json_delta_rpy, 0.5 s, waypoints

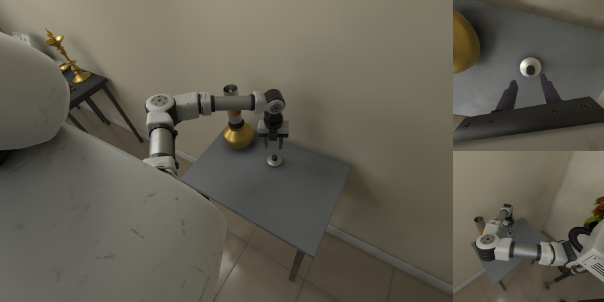R 741 -23 111, 0 0 -100, 34 -94 0, 46. Base. Camera 192 -253 807, 49 43 -76, 50 -85 -16

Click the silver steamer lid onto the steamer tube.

{"arm": {"position": {"x": -1.3, "y": -5.5, "z": -43.7}, "rotation": {"roll": 0.2, "pitch": -0.2, "yaw": 0.0}}}
